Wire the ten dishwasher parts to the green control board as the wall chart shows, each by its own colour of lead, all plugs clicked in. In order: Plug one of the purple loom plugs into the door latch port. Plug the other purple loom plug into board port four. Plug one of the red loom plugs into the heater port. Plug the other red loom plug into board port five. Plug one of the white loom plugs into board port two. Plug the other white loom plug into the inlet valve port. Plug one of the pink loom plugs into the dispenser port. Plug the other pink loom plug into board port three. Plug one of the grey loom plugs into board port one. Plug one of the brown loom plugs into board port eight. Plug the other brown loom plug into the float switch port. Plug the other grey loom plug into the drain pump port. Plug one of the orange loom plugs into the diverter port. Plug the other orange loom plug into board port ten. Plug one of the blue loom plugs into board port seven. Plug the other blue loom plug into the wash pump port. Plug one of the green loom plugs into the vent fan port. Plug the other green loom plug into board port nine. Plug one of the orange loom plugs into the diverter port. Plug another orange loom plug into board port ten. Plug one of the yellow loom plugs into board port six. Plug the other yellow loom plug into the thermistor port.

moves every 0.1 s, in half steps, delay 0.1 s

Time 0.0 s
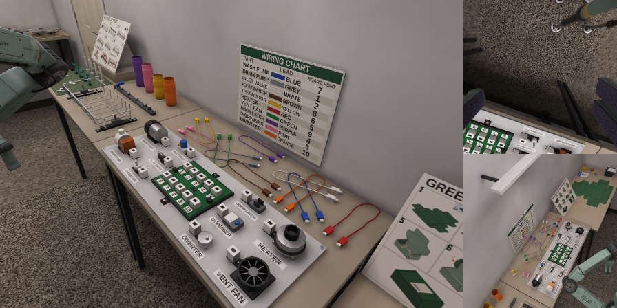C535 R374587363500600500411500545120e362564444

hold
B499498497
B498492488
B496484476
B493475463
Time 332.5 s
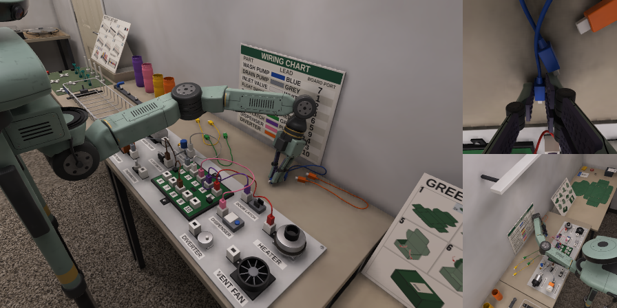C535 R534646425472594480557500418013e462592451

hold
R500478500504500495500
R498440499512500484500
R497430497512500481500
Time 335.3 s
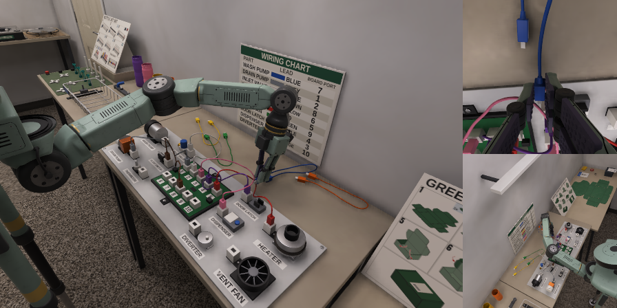C535 R520635413481597487557500418012e444584442

R505474518505510491500
R507458528508518485500e480460504
R510442540511524478500e466442508
R510424549515532471500e451430513
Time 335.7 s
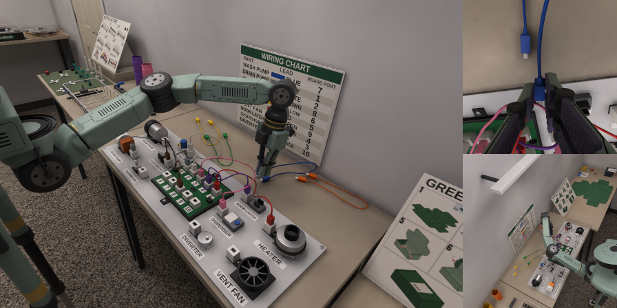C535 R521629417488599493549500413012e440576442

R508408558515540462500e432426523
R507400562514546457500e415424530
R504396562511548454500e403432535
R499400555507546456500e402448536
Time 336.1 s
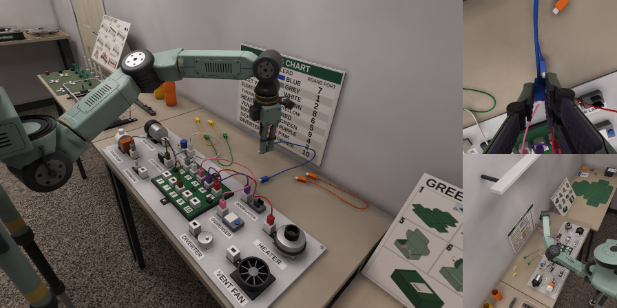C535 R523610429515599503522500402012e424561448

R495404551501546456500e402468539
R491398553498546453500e402484542
R486390555496546454500e406494540
R482390551491542455500e417500534
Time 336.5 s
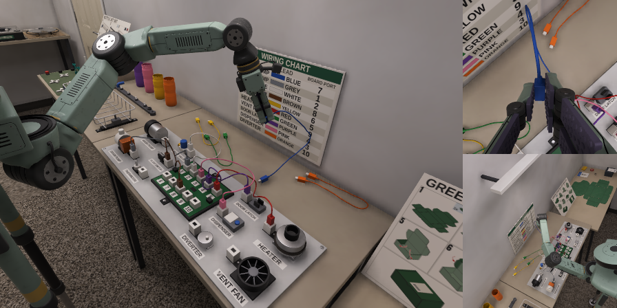C535 R521590440546589495489500401012e404557455

R479390551490538457500e431508530
R475392547487534460500e445516526
R472392544486528464500e459514520
R467394540485524468500e470510513
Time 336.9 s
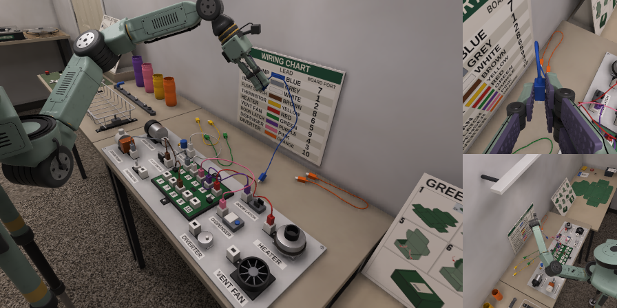C535 R517570449564573477466500406012e394558459

R467404535485518471500e476504509
R472424526489512479500e485500502
R483450517493506486500e492498501
R492474506495504493500e497498500
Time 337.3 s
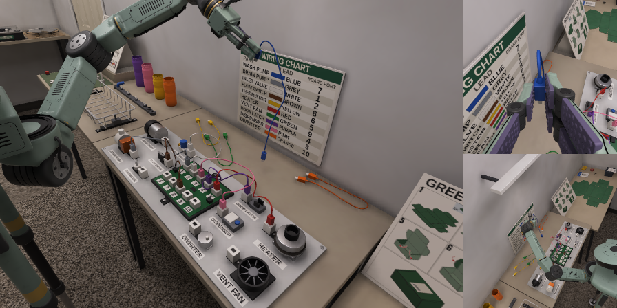C535 R511550456573557462454500411012e389559461

R497492503
hold
hold
hold
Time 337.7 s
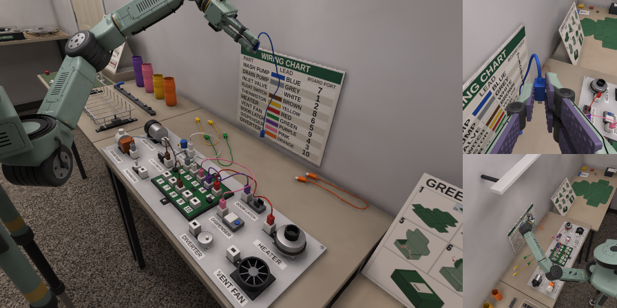C535 R510547457574554460453500412012e388558461

hold
hold
hold
hold
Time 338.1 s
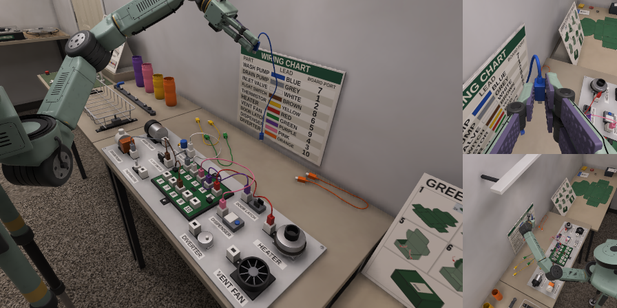C535 R510547457574554460453500412012e388558461

hold
hold
hold
hold
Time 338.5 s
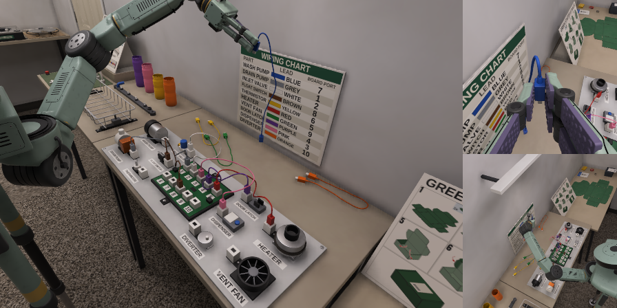C535 R510547457574554460453500412012e388558461

hold
hold
hold
hold
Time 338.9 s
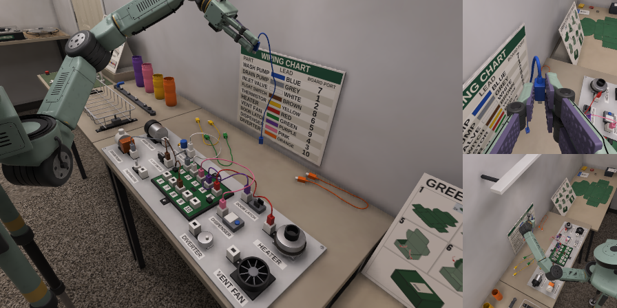C535 R510547457574554460453500412012e388558461

hold
hold
hold
hold
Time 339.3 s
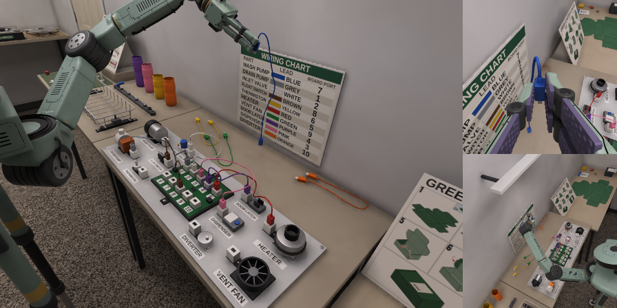C535 R510547457574554460453500412012e388558461

hold
hold
hold
hold
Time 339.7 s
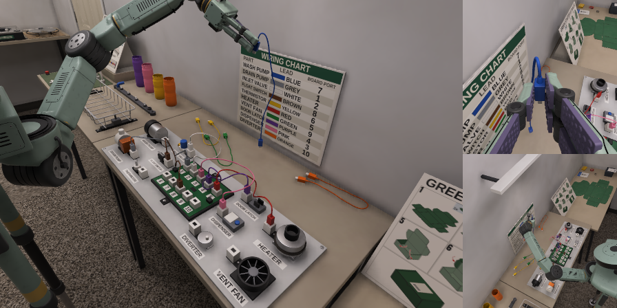C535 R510547457574554460453500412012e388558461

hold
hold
hold
hold
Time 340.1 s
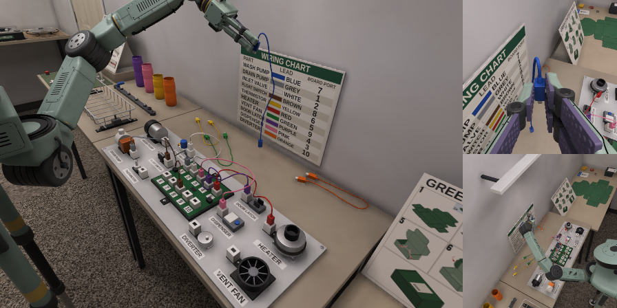C535 R510547457574554460453500412012e388558461

hold
hold
hold
hold
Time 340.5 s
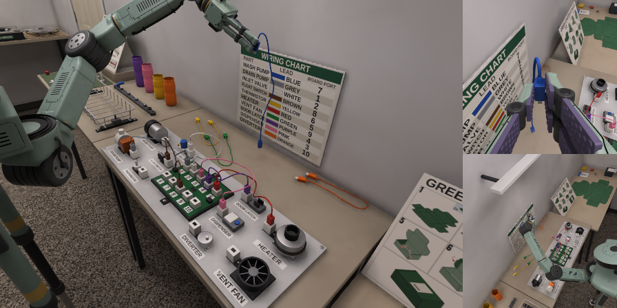C535 R510547457574554460453500412012e388558461

hold
hold
hold
hold
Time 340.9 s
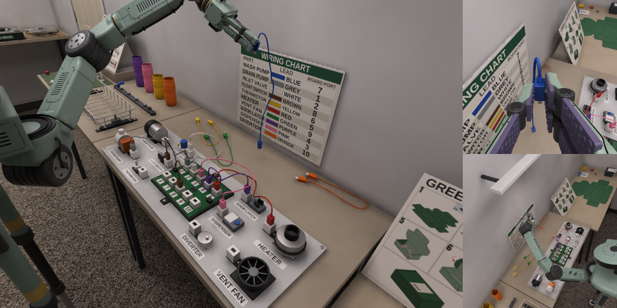C535 R510547457574554460453500412012e388558461

hold
hold
hold
hold
